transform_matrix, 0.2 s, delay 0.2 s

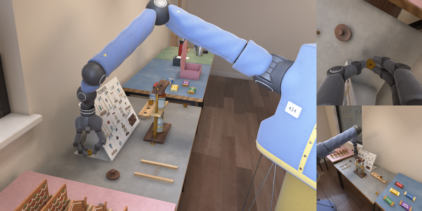R 804 -495 80, -1 0 -100, 94 -35 -1, 15, tips 0 -18 175, 15 18 177, -15 20 177. Base. Camera 1035 493 744, -45 -80 -40, -88 47 6
matrix: 0.346 0.938 -0.005 0.804 0.938 -0.346 0.005 -0.495 0.002 -0.006 -1.000 0.080; gripper: 0.015; thumb: 0.000 -0.018 0.175; index: 0.015 0.018 0.177; middle: -0.015 0.020 0.177
base: 0.000 0.000 0.000

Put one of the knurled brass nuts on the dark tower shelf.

matrix: -0.295 0.955 -0.010 0.759 0.955 0.295 0.001 -0.479 0.004 -0.009 -1.000 0.133; gripper: 0.000; thumb: 0.000 -0.008 0.172; index: 0.015 0.010 0.174; middle: -0.015 0.012 0.175
